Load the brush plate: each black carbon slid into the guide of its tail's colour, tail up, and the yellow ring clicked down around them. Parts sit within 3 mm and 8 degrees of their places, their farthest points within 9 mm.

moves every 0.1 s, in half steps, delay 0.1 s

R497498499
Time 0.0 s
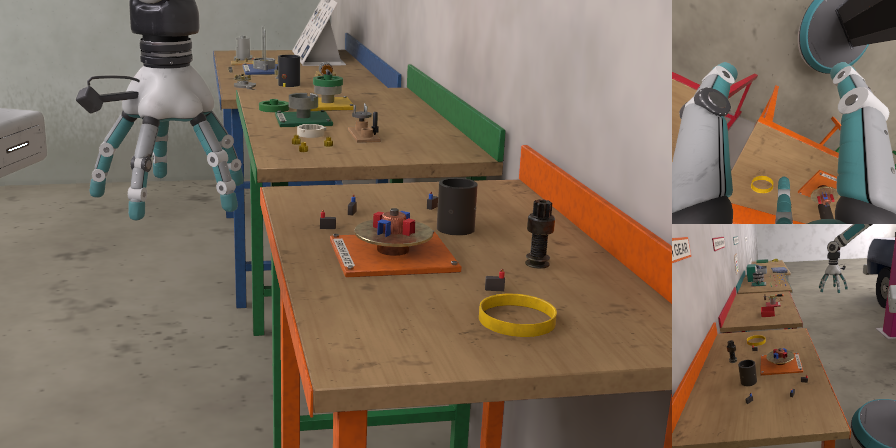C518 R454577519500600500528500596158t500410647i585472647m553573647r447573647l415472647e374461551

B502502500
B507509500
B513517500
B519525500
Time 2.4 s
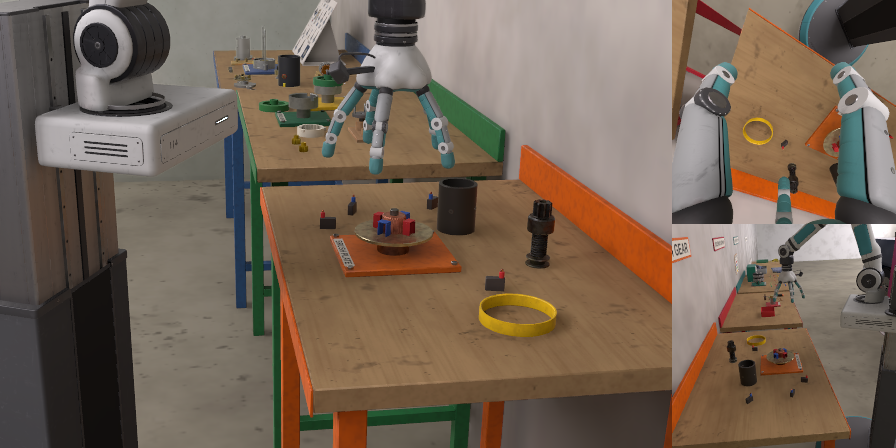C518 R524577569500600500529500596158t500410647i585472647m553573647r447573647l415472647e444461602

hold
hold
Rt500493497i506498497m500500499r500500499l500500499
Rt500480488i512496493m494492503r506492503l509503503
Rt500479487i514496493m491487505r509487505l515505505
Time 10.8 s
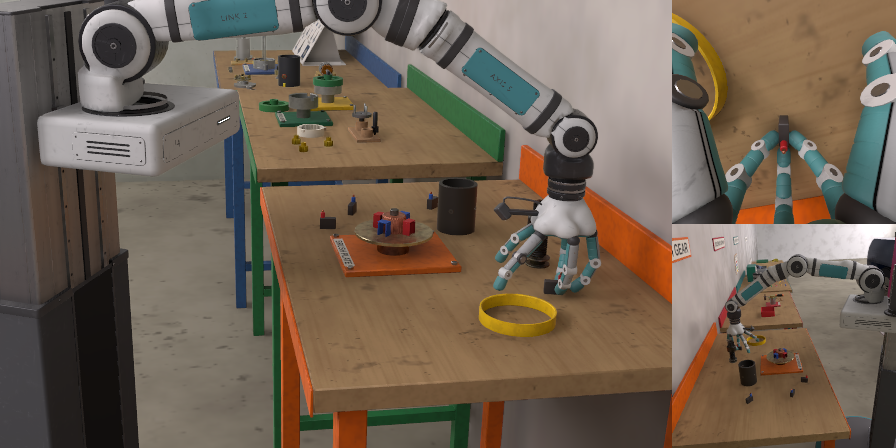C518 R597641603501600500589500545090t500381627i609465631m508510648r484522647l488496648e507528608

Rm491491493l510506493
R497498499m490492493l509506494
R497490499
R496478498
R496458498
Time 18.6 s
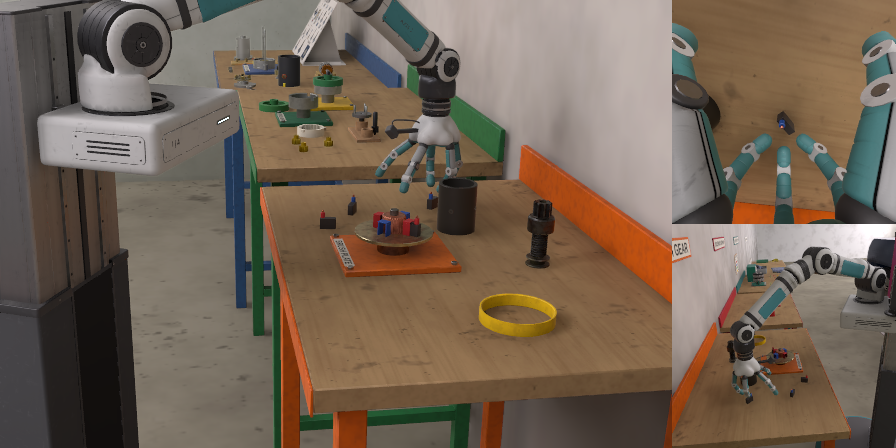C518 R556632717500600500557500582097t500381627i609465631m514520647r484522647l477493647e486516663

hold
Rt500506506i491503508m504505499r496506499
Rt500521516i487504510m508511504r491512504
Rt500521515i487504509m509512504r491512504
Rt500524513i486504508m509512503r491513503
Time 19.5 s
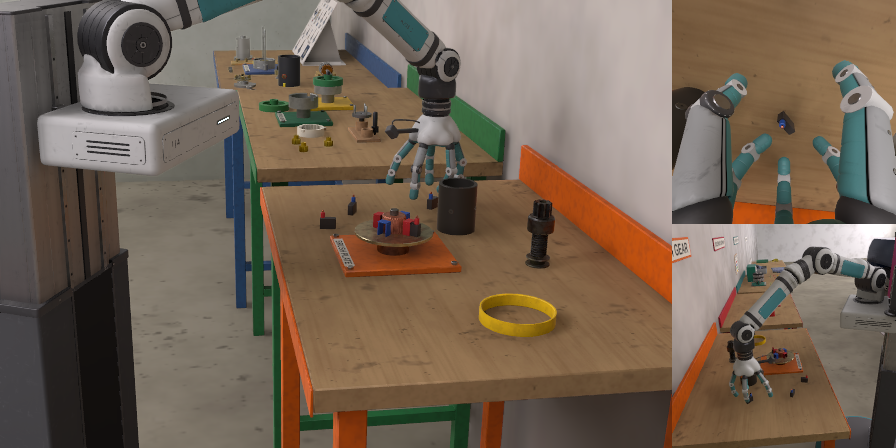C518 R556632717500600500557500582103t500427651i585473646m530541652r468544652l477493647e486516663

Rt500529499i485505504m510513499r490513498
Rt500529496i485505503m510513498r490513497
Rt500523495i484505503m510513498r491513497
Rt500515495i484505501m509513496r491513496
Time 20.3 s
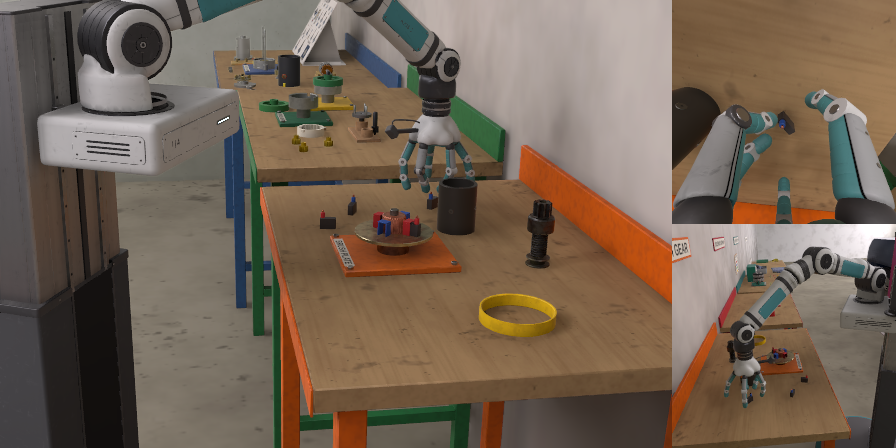C518 R556632717500600500557500582122t500474646i549484652m552572646r446574645l477493647e486516663

Ri485505498m509512493r491512492
Ri485505496m509512491r492512491
Ri486505496m508511491r492511491
Rm507509492r494508493
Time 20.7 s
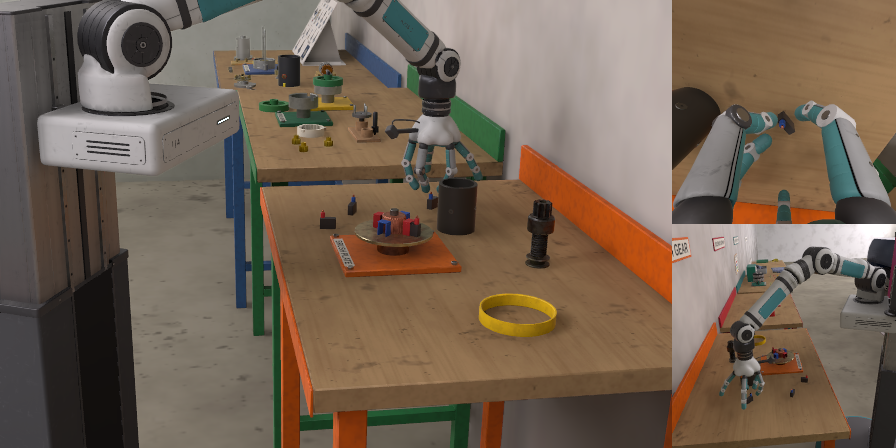C518 R556632717500600500557500582145t500474646i531490649m563586638r436588636l477493647e486516663

Rm505507493r496505495
hold
R497498499
R497510499
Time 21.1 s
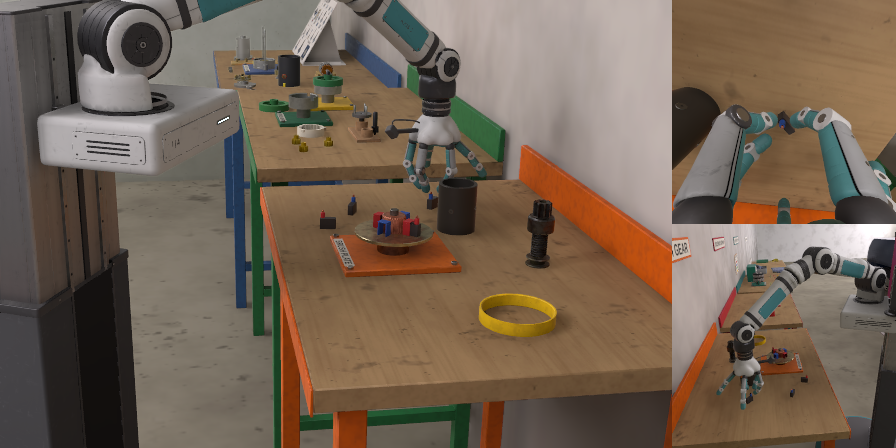C518 R556632717500600500557500582157t500474646i524493647m568594630r431595630l477493647e486516663

R497524499
R497530499
R497530499
R497522499501500497500
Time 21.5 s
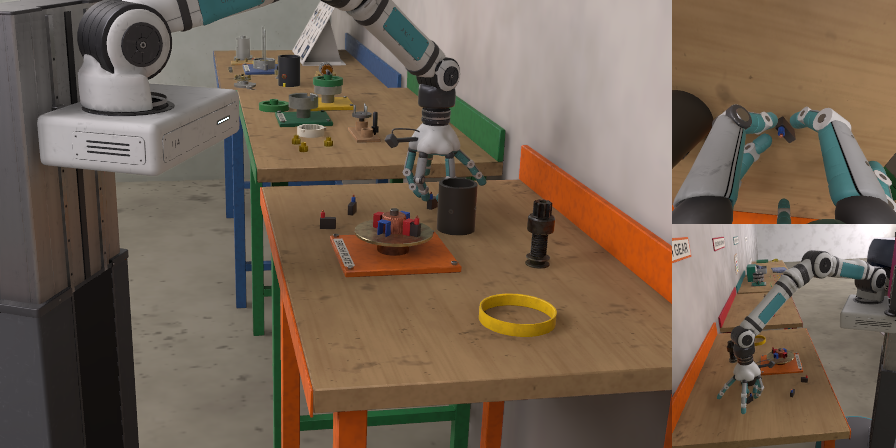C518 R556638717500600500557500582157t500474646i524493647m568594630r431595629l477493647e487520664

R496514498
R496506498
hold
hold
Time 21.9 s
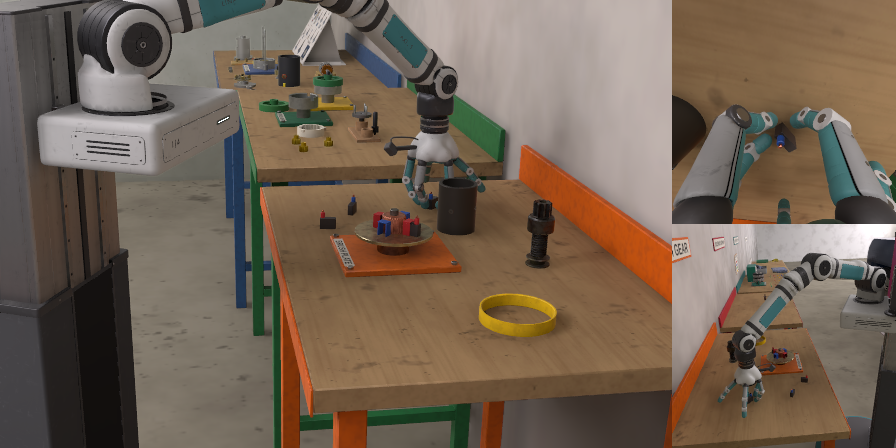C518 R556641717501600500557500582157t500474646i524493647m568594630r431595629l477493647e488522665

Ri494502500l506502500
hold
Ri494502500l506502500
Ri494502500l506502500
Ri494502500l506502500
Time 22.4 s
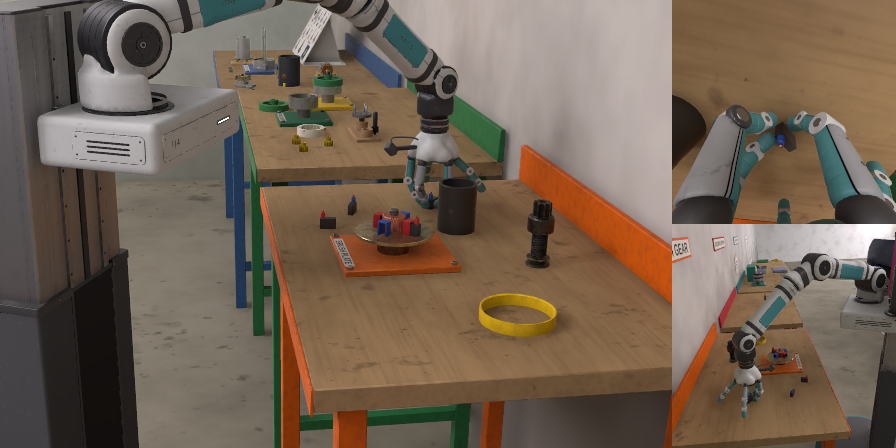C518 R556641717501600500557500582157t500474646i518494647m568594630r431595629l483495647e488522665

Ri494502500l506502500
Ri494502499l505502499
Rl504501499
Ri493501498l506501498
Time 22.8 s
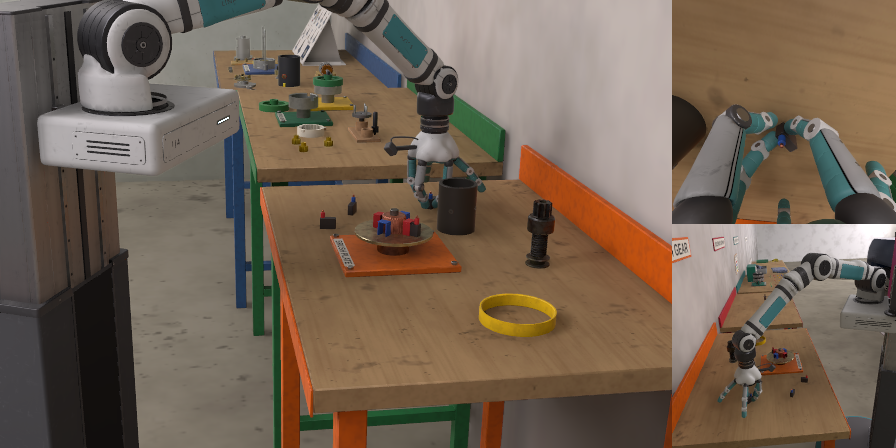C518 R556641717501600500557500582157t500474646i513496648m568594630r431595629l488497648e488522665

Ri491501497l508501497
Ri490501497l510501496
Ri488501495l512501494
Ri487501493l513501493
R497490499i489499494l512500493
R496478498
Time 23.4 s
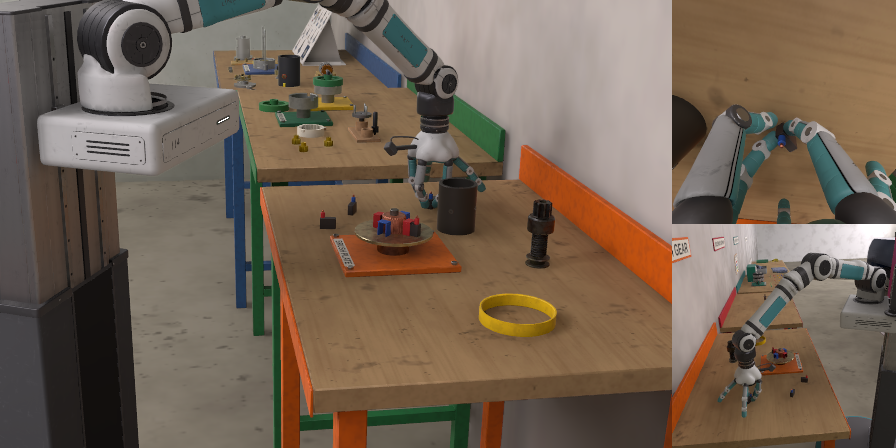C518 R556641717501600500557500582157t500474646i511497649m568594630r431595629l488497648e488522665

R496458493
R493440486
R484424465
R473420441
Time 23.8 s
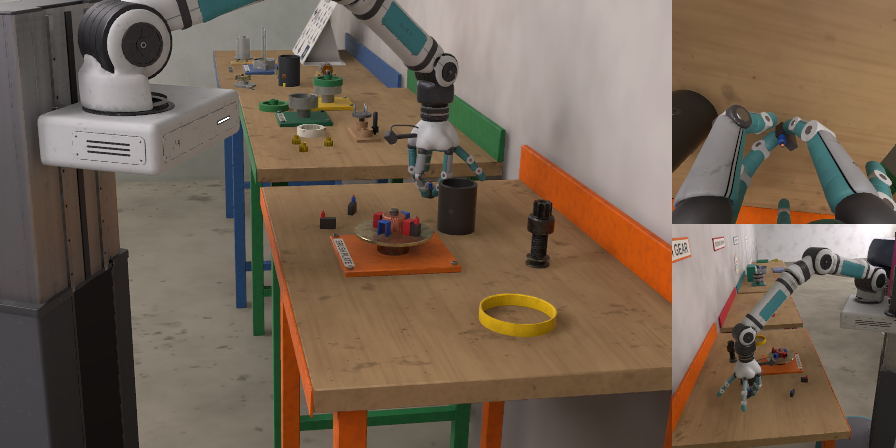C518 R555633716501600500557499582157t500474646i512496648m568594630r431595629l489496648e486515663

R462420415
R455428396
R454446387499502503500
R453466385
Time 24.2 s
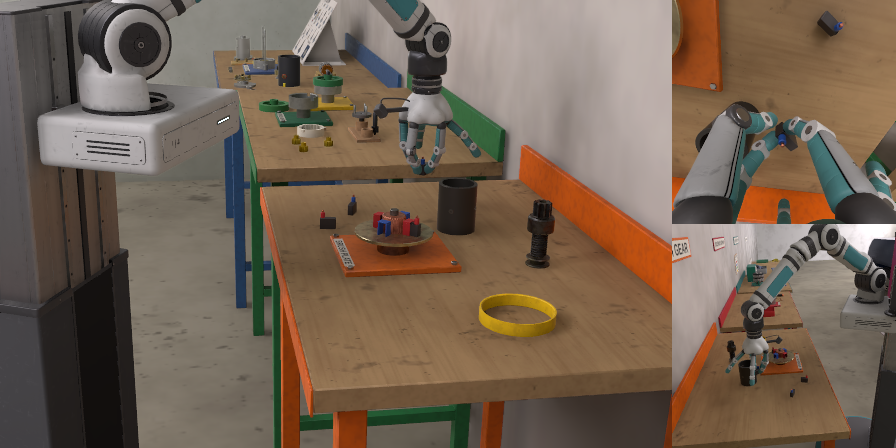C518 R548616699501600501557499582157t500474646i512496648m568594630r431595629l489496648e479492652

R453484385
R451494383
R451498383498502501500
R451498386
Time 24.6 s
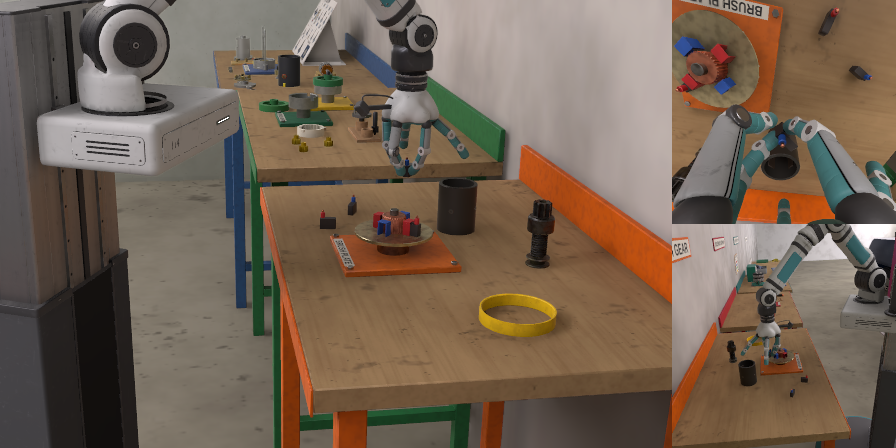C518 R538612673500600501558499582157t500474646i512495648m568594630r431595629l489496648e472479639

R451498386
R453500385
R455502393
R460506404499502498500
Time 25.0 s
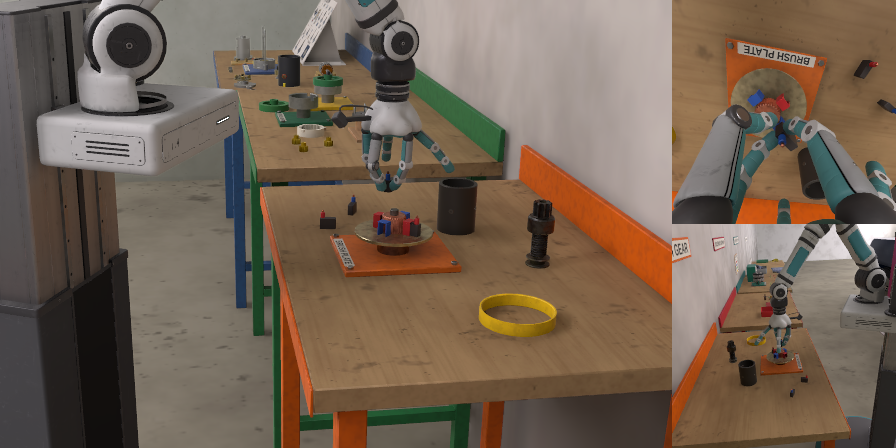C518 R527612648500600501558499581157t500474646i512495648m568594630r431595629l489496648e465471627

R469522427
R478538452
R489550476498500501500
R496554491
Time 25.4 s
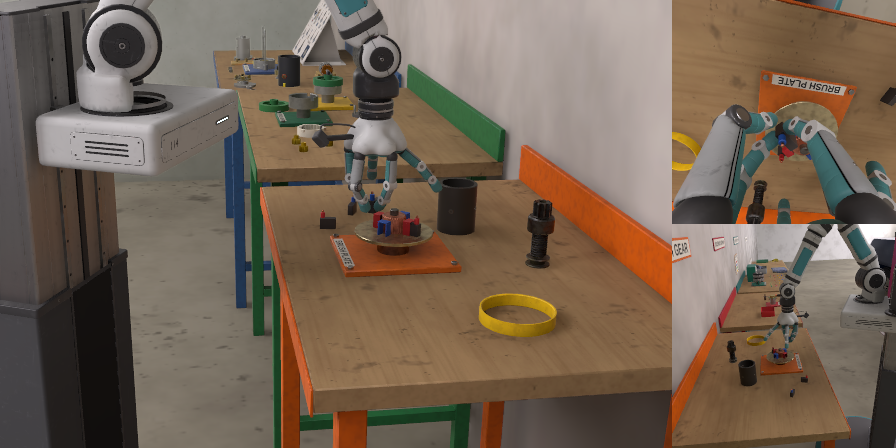C518 R521617631501600501559499581157t500474646i512495648m568594630r431595629l489496648e465470620

R499542498
R497524499
R496508498
hold
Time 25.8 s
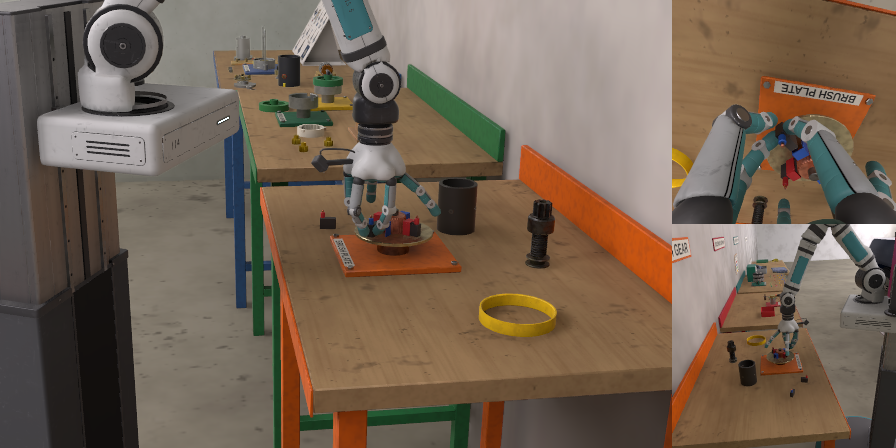C518 R521627630500600500559500581157t500474646i512495648m568594630r431595629l489496648e472474621

hold
hold
hold
R502502503507504503500
R506506506512508504500
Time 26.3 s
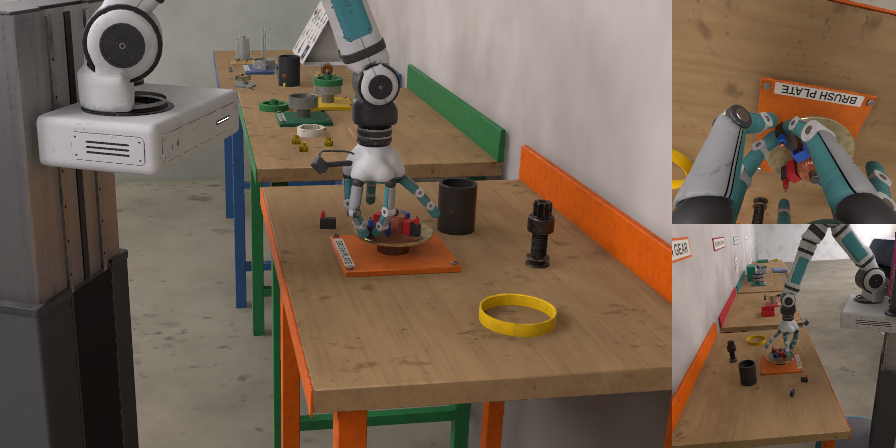C518 R520627630501600500559500581157t500474646i512495648m568594630r431595629l489496648e472475621

R505506504509506503500
R502504503
R502502506
R504498509
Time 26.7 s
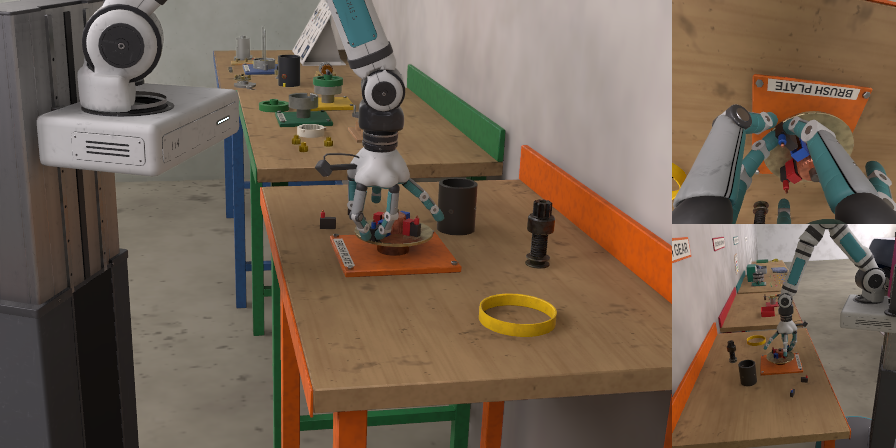C518 R522629632498600506562496578157t500474646i512495648m568594630r431595629l489496648e475476620

R505498511
R508500512
R507498510
R506498508
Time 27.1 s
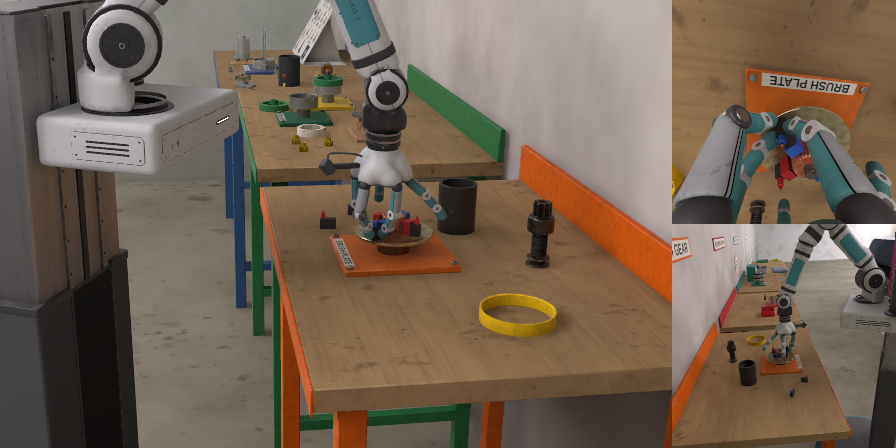C518 R524629634498600506562496578157t500474646i512495648m568594630r431595629l489496648e476477622

R503498505
R499498503
hold
hold
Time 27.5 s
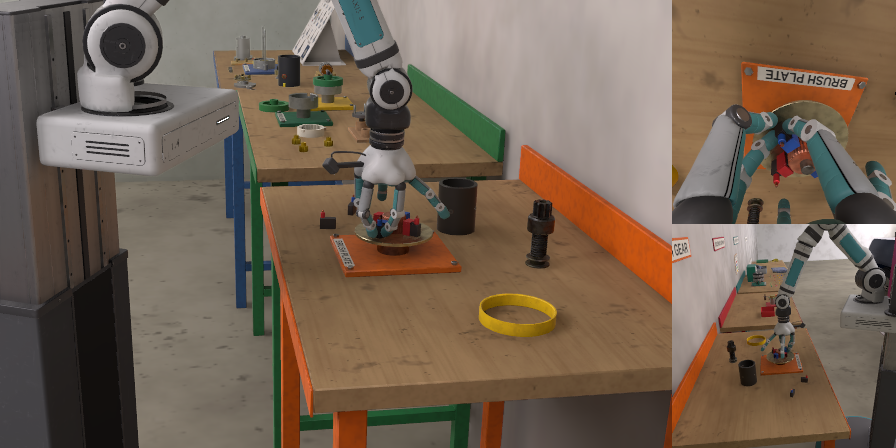C518 R525629636498600506562496578157t500474646i512494649m568594630r431595629l489495648e476478622

Ri506498501l494498501
hold
Ri506498500l494498500
Ri506498500l494498500
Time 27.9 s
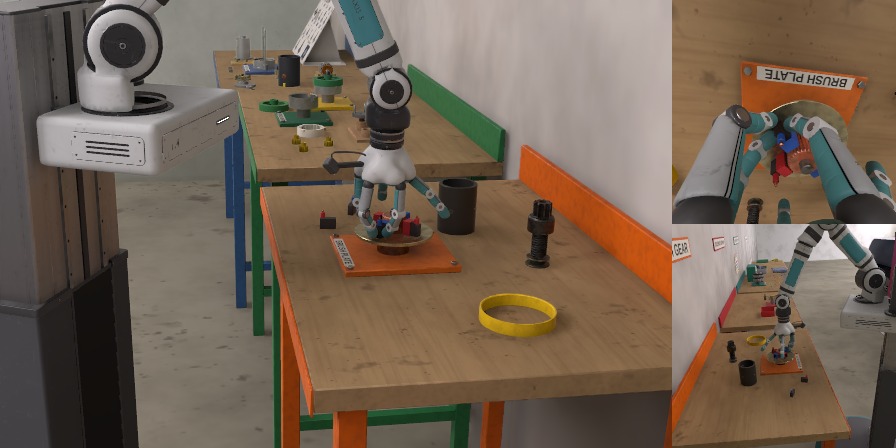C518 R525629636498600506562496578157t500474646i516493649m568594630r431595629l485494648e476478623

Ri507499500l493499500
Ri507499500l493499500
Ri504500499l496500499
hold
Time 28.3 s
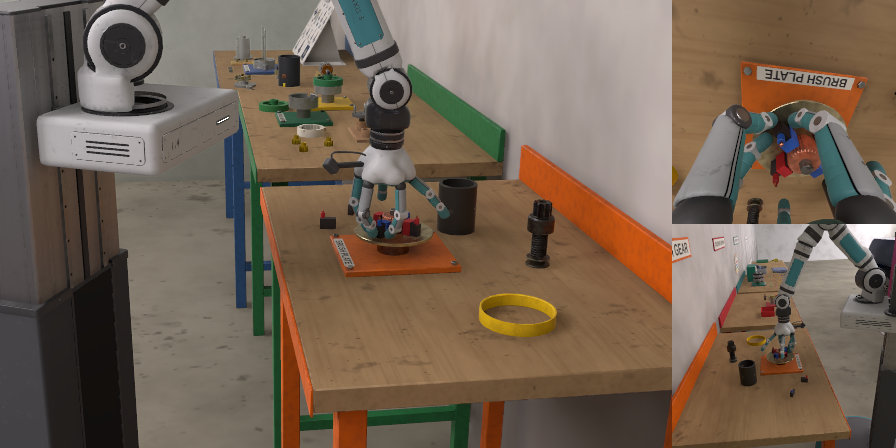C518 R525629636498600506562496578157t500474646i523492649m568594630r431595629l478492648e476478623

Ri500501498
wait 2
R499490498
R499480498
R497464499
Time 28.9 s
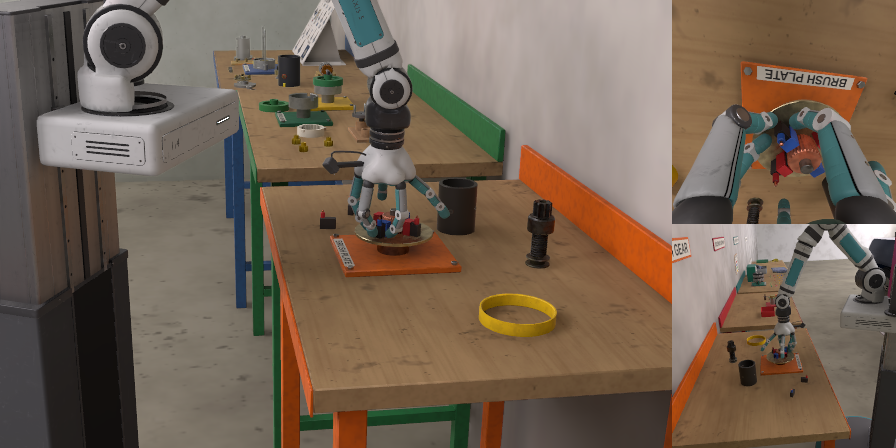C518 R525628636498600506562496578157t500474646i523493646m568594630r431595629l477493647e476477622

R496454501
R491458508500506500500
R487468520500514500500
R474480544499526498500
